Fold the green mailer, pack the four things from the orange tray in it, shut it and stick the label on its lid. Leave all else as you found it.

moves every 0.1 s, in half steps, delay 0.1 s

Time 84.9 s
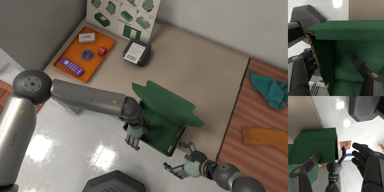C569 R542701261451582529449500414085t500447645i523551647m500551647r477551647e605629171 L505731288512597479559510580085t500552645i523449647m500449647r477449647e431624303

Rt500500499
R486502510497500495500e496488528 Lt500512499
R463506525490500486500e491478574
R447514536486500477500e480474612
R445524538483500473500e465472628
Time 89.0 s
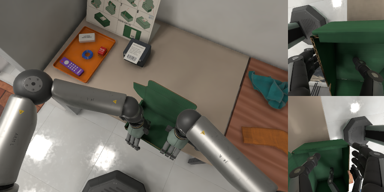C569 R543710275492599485448483416085t500448645i523551647m500551647r477551647e578610225 L506730288512597478561510578088t500555645i523449647m500449647r477449647e432624303

R505496497 L500478500t500501500
L498480499t500499500
L497490497t500498500
hold
hold
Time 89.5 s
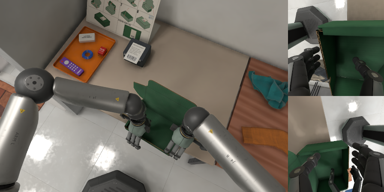C569 R545708275490598483448480417085t500448645i523551647m500551647r477551647e579610223 L506727288510597476560514579088t500555645i523449647m500449647r477449647e433622303

hold
Lt500499500
hold
R498500499
R498500499
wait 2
R500504498500498500500
R500508498
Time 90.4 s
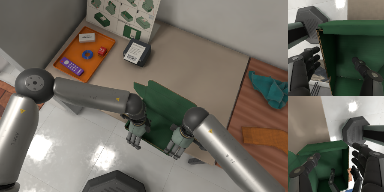C569 R545708275490598483448481417085t500448645i523551647m500551647r477551647e579610223 L507727288509596475560514579086t500553645i523449647m500449647r477449647e433622303

R498510499
R498512499
R497520497
R496532493e496514509
R497542488t500498500
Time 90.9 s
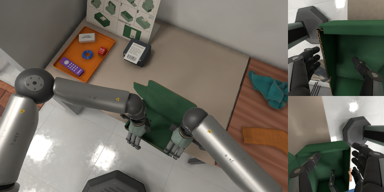C569 R545711275490598484448482416084t500449645i523551647m500551647r477551647e579611224 L506727288509597476560514579086t500553645i523449647m500449647r477449647e434622303

R497550486
R499550486
Rt500497502
Rt500496503
R499544488
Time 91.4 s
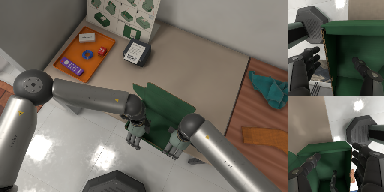C569 R545712275494599491447489416083t500449643i523551647m500551647r477551647e580611223 L506727288510597476560514579086t500553645i523449647m500449647r477449647e434622303

R499538488t500495504 L504500501502500501500
R500512492 L523502501512496507500
R503482495484498512500m500499500r500499499 L543506500522490513500
R514474497496498515500 L553506497527488516500
R521472493507498519500t500501500i500498500 L549504496527490516500
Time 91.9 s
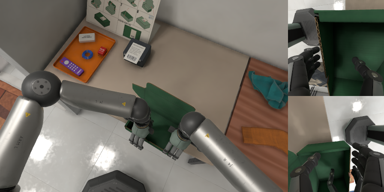C569 R545711275493599488448486416086t500447646i523551647m500551647r477550647e580610223 L511728289505599484556511582086t500553645i523449647m500449647r477449647e442622300

R526480488517498520500t500504499r500499500 L538500511517492510500e570494465
R530488487524500521500t500510499i500496500m500496500r500496501 L530498532507494502500
R531494491526500521500t500502499i500498500m500497500r500498500 L526500549502496500500
R530496495528500520500t500501499i500498500m500499500r500498500 L525502554502496500500
R531496492528500520500t500510499i500493500m500495500r500493500 L526502555502494500500
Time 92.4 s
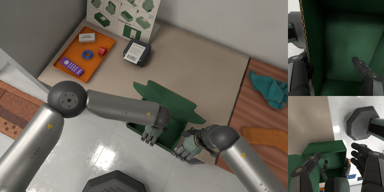C569 R552707273475597504451491413079t500451646i523548646m500548647r477547647e593613204 L522729295498600496550504586086t500553645i523449647m500449647r477449647e457621292

R531496491525498519500t500500499i500499500m500499500r500499500 L527500553
R517496494515500511500t500503500i500498500m500497500r500498500 L525500552500496500500
R503498497505500503500t500497500i500502500m500501500r500503500 L525500554500494500500
Rr500502500 L526502555
L522502550500496498500e552550459
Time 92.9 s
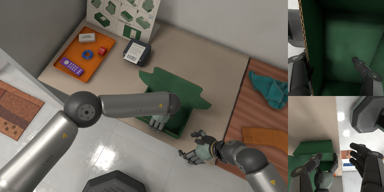C569 R558706272463591520453500412074t500454645i523545647m500545647r477544647e601618188 L530729311497600497546504589086t500553645i523449647m500449647r477449647e467626286

R498498499 L515498529
hold
hold
hold
hold
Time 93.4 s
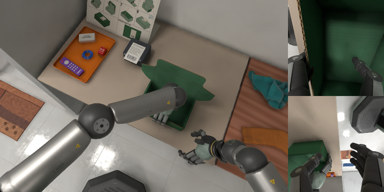C569 R558706272463591520453500412076t500453645i523546646m500546647r477546647e601618188 L533729318498600496544504589086t500553645i523449647m500449647r477449647e474632281

hold
L495500497
R496500499 L493498496
hold
hold
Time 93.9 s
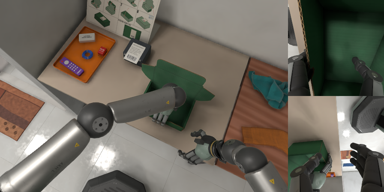C569 R557706273463591520453500412076t500453645i523546646m500546647r477546647e601618188 L533729318498600497545504589086t500553645i523449647m500449647r477449647e473632281

hold
hold
R517476477507490513500m500499500 L494458493
R536456454514482525500t500501500i500499500r500499500 L491418490
R546448442518480531500e514510414 L488402486
R545450440516478533500m500499500e508506430 L486416477500498500500t500501500i500498500m500498500r500499500
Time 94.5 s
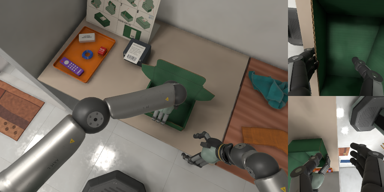C569 R561702269453586522459500409075t500453645i523546646m500546647r477546647e603620179 L533720317498600497544504590086t500553645i523449647m500449647r477449647e471625283

R543450446516478531500t500503500i500498500m500498500r500498500 L475446467498496499500
R538454454515480529500t500501500i500499500m500499500r500499500 L462470454497494497500t500502500r500498500
R520470472509486518500t500503500i500498500m500498500r500498500 L450486436497492497500t500503500i500497500m500497500r500497500
R505488488t500499500i500500501m500499500r500499500 L442490423495488495500t500502500i500498500m500499500r500498500
Rt500499500i500501500r500501500 L441492418495488495500t500504500i500496500m500496500r500496500
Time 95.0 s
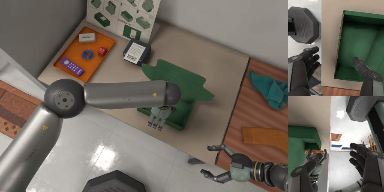C569 R571690256429567522474505403072t500454645i523544646m500544647r477544647e604621165 L526707306501600496540504592090t500555645i523447647m500447647r477447647e455613292

Rt500499500i500501500r500501500 L443494417495488495500t500501500i500499500m500499500r500498500e435500528
L445496417495488495500t500504500i500496500m500496500r500496500e442500522
L443496419495490495500t500501500i500499500m500499500r500499500
L443496417495490495500t500505500i500496500m500496500r500496500
L444498423495490495500t500505500i500496500m500496500r500496500
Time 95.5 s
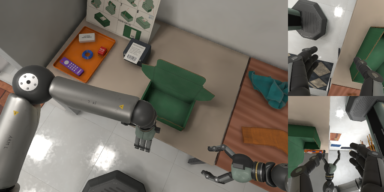C569 R571689255429567522475505403072t500454645i523545647m500544647r477544647e604621165 L511706284507599492530505595097t500558645i523443647m500444647r477443647e436613300

L466498455495494497500
L488498484
hold
L498500499500500500500
hold
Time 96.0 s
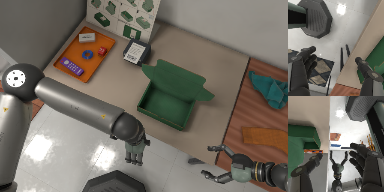C569 R571689255429567522475505403072t500454645i523545647m500544647r477544647e604621165 L504706273510599490525507597105t500562645i523440647m500440647r477440647e430615302

L496498499
hold
hold
L500498500
L500498502
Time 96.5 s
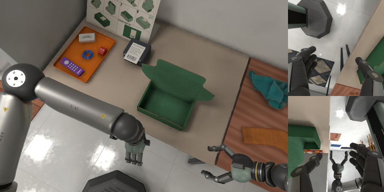C569 R571689255429567522475505403072t500454645i523545647m500544647r477544647e604621165 L504706273510599490525507597105t500563645i523440647m500440647r477440647e430615302

hold
hold
hold
B503501499
B511506496
B522513492
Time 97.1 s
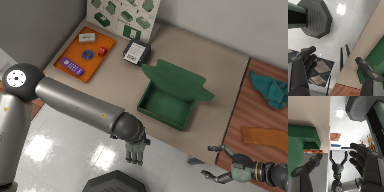C569 R571689255429567522475505403072t500454645i523545647m500544647r477544647e604621165 L504706273510599490525507597105t500563645i523440647m500440647r477440647e430615303

R498500507500500500500 B533519488
B542523486
B548526484
R498498499 B549527483
B548527483
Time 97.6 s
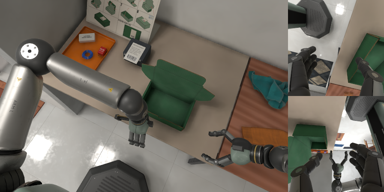C569 R574690272430567525471505405072t500454645i523545647m500544647r477544647e603621181 L508706293510599490529507595105t500563645i523440647m500440647r477440647e435615325

B543524485
B536520487
B526515490
B516509494
hold
